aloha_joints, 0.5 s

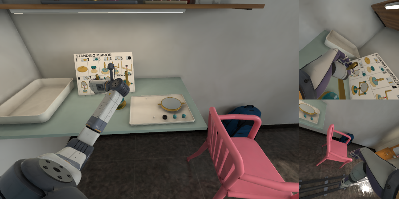R joints 81 72 -43 132 85 -95 46, 419 -269 304, 0 0 -100, 99 17 0, 96, tips 15 -12 123, 21 106 124, 4 106 125, -13 107 122, -28 104 102. L joints 22 39 8 91 -41 -93 145, 499 698 205, 56 79 -24, 82 -57 4, 10, tips 15 -32 125, 20 -56 126, 4 -58 125, -12 -55 121, -28 -53 110. Torso joints 641. Base. Head 36 36. Camera 121 52 568, 65 47 -59, 59 -81 0
[0.388, 0.676, 0.136, 1.596, -0.722, -1.630, 2.535, 0.11, 0.015, -0.032, 0.125, 0.020, -0.056, 0.126, 0.004, -0.058, 0.125, -0.012, -0.055, 0.121, -0.028, -0.053, 0.110, 1.405, 1.265, -0.757, 2.311, 1.488, -1.657, 0.811, 1.00, 0.015, -0.012, 0.123, 0.021, 0.106, 0.124, 0.004, 0.106, 0.125, -0.013, 0.107, 0.122, -0.028, 0.104, 0.102, 0.641, 0.000, 0.000, 0.000, 0.629, 0.632]

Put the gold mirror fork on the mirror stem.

[0.384, 0.667, 0.136, 1.591, -0.724, -1.625, 2.546, 0.00, 0.019, -0.053, 0.117, 0.020, -0.043, 0.121, 0.005, -0.051, 0.121, -0.012, -0.052, 0.120, -0.028, -0.053, 0.110, 1.405, 1.266, -0.757, 2.311, 1.489, -1.656, 0.811, 1.00, 0.015, -0.012, 0.123, 0.021, 0.106, 0.124, 0.004, 0.106, 0.125, -0.013, 0.107, 0.122, -0.028, 0.104, 0.102, 0.641, 0.000, 0.000, 0.000, 0.627, 0.632]
